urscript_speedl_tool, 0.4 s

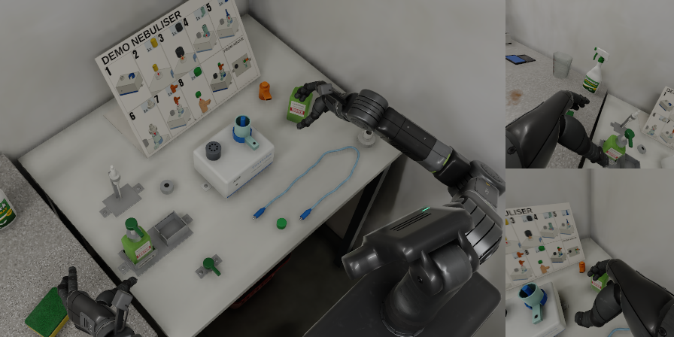R 173 1155 875, -58 81 2, 4 1 100, 73, tips 15 4 124, 23 92 125, 6 91 125, -10 40 66, -21 39 60. L -242 1090 409, 10 57 81, 99 0 -12, 96, tips 15 12 123, 21 -106 124, 4 -106 125, -13 -107 122, -28 -104 102. Base. Camera 1322, 4 85 52, 100 -5 0

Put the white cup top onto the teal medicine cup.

speedl(in_tool([-0.211, 0.042, -0.045, -0.21, -0.61, 0.41]), a=5) # right
rq_move(97) # right
set_thumb([0.000, 0.010, 0.000]) # right
set_index([0.000, -0.004, 0.000]) # right
set_middle([0.000, -0.009, 0.000]) # right
set_ring([0.000, 0.000, -0.003]) # right
set_little([-0.001, 0.000, -0.002]) # right
speedl(in_tool([0.000, 0.000, 0.000, 0.00, 0.00, 0.00]), a=5) # left
rq_move(0) # left
set_thumb([0.000, 0.000, 0.000]) # left
set_index([0.000, 0.000, 0.000]) # left
set_middle([0.000, 0.000, 0.000]) # left
set_ring([0.000, 0.000, 0.000]) # left
set_little([0.000, 0.000, 0.000]) # left
set_base([0.000, 0.000, 0.000])
